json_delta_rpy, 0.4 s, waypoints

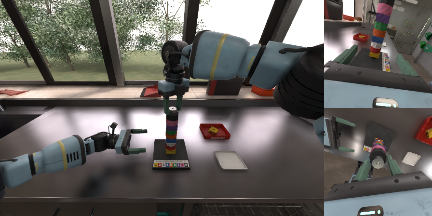R 554 -44 283, 0 0 -100, 53 -85 0, 50. L 545 86 115, 6 -100 0, -100 -6 0, 110. Base. Camera 169 0 513, 86 0 -50, 0 -100 0

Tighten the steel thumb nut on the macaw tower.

{"right": {"position": {"x": -0.4, "y": -0.1, "z": -0.2}, "rotation": {"roll": 0.3, "pitch": 0.4, "yaw": 51.7}}, "left": {"position": {"x": 0.6, "y": -1.1, "z": -0.7}, "rotation": {"roll": 0.2, "pitch": -0.3, "yaw": -0.3}}, "base": {"forward": -0.8, "left": 0.3, "turn_left": 0.0}}
